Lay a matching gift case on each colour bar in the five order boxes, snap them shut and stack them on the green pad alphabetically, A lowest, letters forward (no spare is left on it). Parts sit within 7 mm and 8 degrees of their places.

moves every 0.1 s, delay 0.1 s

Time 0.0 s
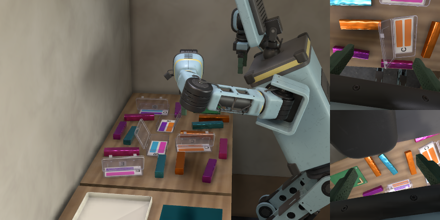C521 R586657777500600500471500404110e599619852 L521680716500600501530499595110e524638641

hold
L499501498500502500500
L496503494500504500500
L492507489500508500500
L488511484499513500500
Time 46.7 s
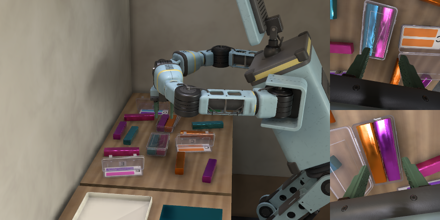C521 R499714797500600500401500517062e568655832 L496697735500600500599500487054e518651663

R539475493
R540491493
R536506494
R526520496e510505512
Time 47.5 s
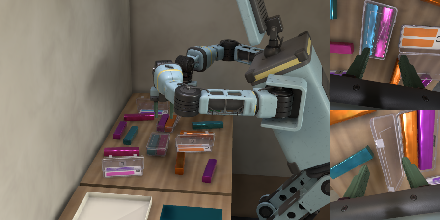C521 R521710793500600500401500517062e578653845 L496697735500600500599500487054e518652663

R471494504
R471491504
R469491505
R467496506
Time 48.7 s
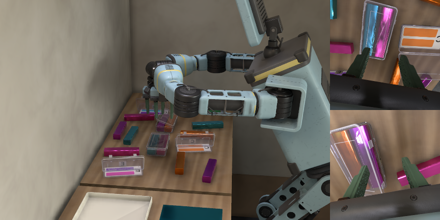C521 R486720799501600500401501517062e561660817 L496697735500600500599500487054e518652663

R499511500
R499507500
R500507500
R500509500
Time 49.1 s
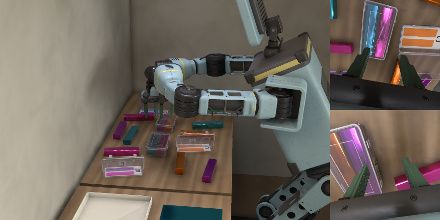C521 R485724799500600500401500517062e560662814 L496697735500600500599500487054e518652663

R500511500
R500510500
hold
R500510500
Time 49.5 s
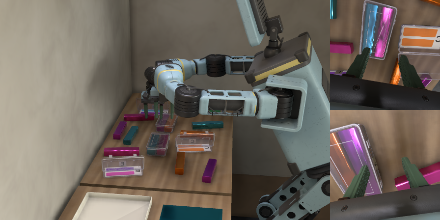C521 R485725799501600500401501517061e560663814 L497697735500600500599500487054e518652663

hold
hold
R500501500
R501493499
R504486498
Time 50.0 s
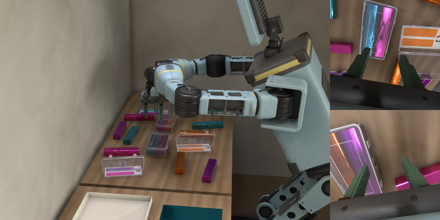C521 R485725799501600500401501517061e560663814 L496697735500600500599500487054e518652663

R510483497500500501540
R518489494500500500540
R523496493500500500540
R525499493
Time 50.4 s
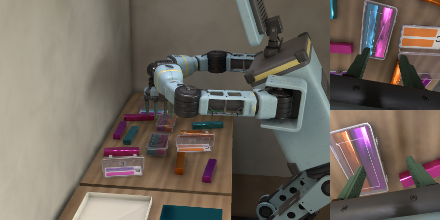C521 R489720797500600500401500517083e562659821 L496697735500600500599500487054e518652663

R523499493
R517500494
R511500496
hold
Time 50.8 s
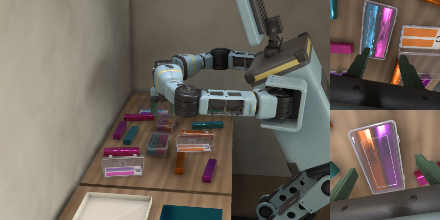C521 R498719795500600500401500517108e567659830 L496697735500600500599500487054e518652663

hold
R500500500
hold
R500501500
R501504503
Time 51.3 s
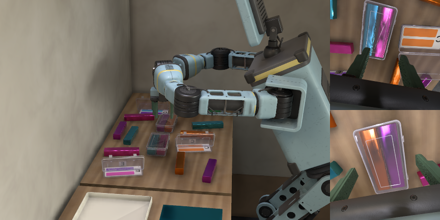C521 R500719794500600500401500517108e567659831 L496697735500600500599500487054e518652663

R502508506
R502515507500501500500
R502521505
R501521503
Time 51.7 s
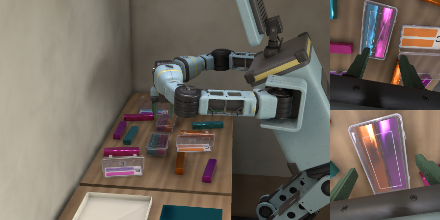C521 R501724796500600500402500517108e568661832 L496697735500600500599500487054e518652663

R500517502
R500511500
R500507500
R500503500
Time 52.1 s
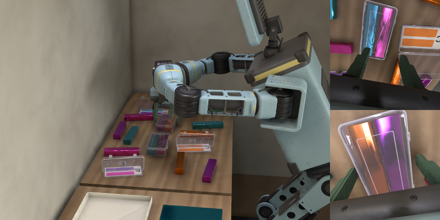C521 R501730797500600500402500517108e569664832 L496697735500600500599500487054e518652663

hold
hold
R500500500500500500476
hold
hold
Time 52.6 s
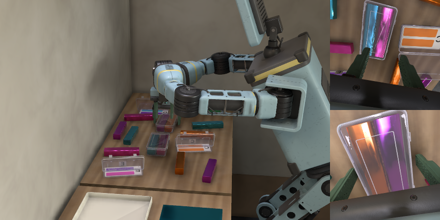C521 R501731797500600500402500517108e569665832 L496697735500600500599500487054e518652663

hold
hold
hold
R502496497500501500497
R504490494500503500500
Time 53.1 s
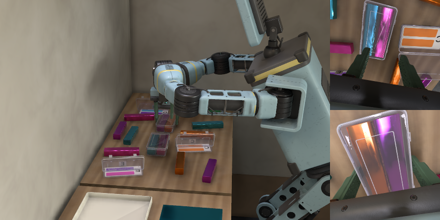C521 R501731797500600500402500518087e569665832 L496697735500600500599500487054e518652663

R505483492500508500500
R506478491500514500500e500485502
R506474492500518500500
R505473493500519500500
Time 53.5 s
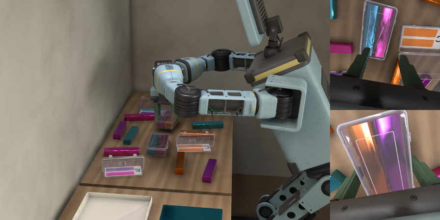C521 R503723793500600500405500532087e569661833 L496697735500600500599500487054e518652663

R505474493500519500500
R504475493500519500500
R504476495500520500500
R504476497501520500500
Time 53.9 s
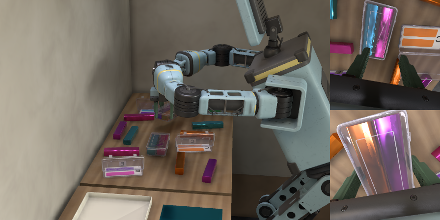C521 R505713791500600500417500555087e569655834 L496697735500600500599500487054e518652663

R504477501500520500500
R504479505500519500500
R504481510500519500500
R503483514500519500500
